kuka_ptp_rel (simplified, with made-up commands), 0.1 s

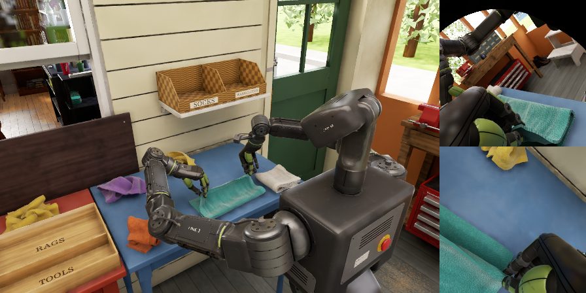R joints 87 32 -79 92 73 -90 58, 518 -119 863, -34 0 -94, 94 0 -34, 0, tips 17 45 124, 21 58 128, 5 42 121, -12 47 122, -28 49 109. L joints 69 23 -47 53 113 -108 -86, 503 120 866, -18 -30 -94, 50 79 -35, 0, tips 17 -43 124, 25 -56 127, 5 -51 127, -12 -50 120, -28 -49 110. Torso joints 291. Base. Camera -296 553 1536, 74 -48 -46, -55 -83 -2

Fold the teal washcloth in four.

R: PTP_REL {A1 -0.26, A2 -0.69, A3 -0.03, A4 -1.70, A5 0.21, A6 0.16, A7 -0.71}
L: PTP_REL {A1 0.78, A2 -1.27, A3 -0.59, A4 -3.17, A5 -0.71, A6 -1.00, A7 -2.20}
